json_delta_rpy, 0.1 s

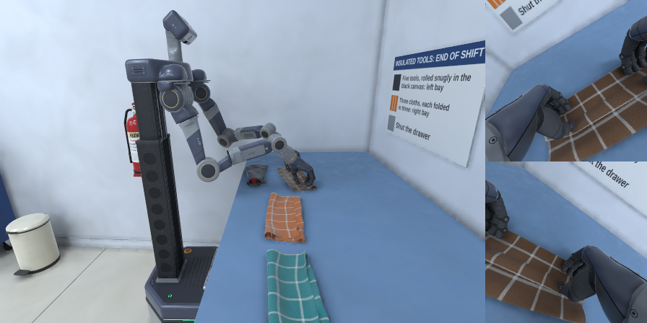R 584 -113 837, 3 15 -99, 100 8 4, 20, tips 15 30 123, 21 65 125, 4 65 125, -12 65 122, -27 67 109. L 566 59 838, 5 -15 -99, -100 -7 -4, 20, tips 15 -30 124, 21 -65 126, 4 -65 125, -13 -65 122, -27 -68 109. Base. Camera 379 -1205 1282, -5 95 -30, 100 4 -4

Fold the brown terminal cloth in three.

{"right": {"grip": 0.33, "thumb": {"thumb_x": -0.7, "thumb_y": -3.3, "thumb_z": 0.7}, "index": {"index_x": 0.0, "index_y": 2.5, "index_z": 0.0}, "middle": {"middle_x": 0.0, "middle_y": 2.5, "middle_z": 0.7}, "ring": {"ring_x": 0.0, "ring_y": 1.9, "ring_z": 0.0}, "little": {"little_x": 0.0, "little_y": 2.5, "little_z": 0.0}}, "left": {"position": {"x": -1.7, "y": -0.2, "z": 1.0}, "grip": 0.35, "thumb": {"thumb_x": 0.0, "thumb_y": 3.2, "thumb_z": 0.8}, "index": {"index_x": 0.0, "index_y": -1.7, "index_z": 1.0}, "middle": {"middle_x": 0.0, "middle_y": -2.3, "middle_z": 0.1}, "ring": {"ring_x": 0.0, "ring_y": -2.5, "ring_z": 0.0}, "little": {"little_x": 0.0, "little_y": -2.0, "little_z": 0.0}}}
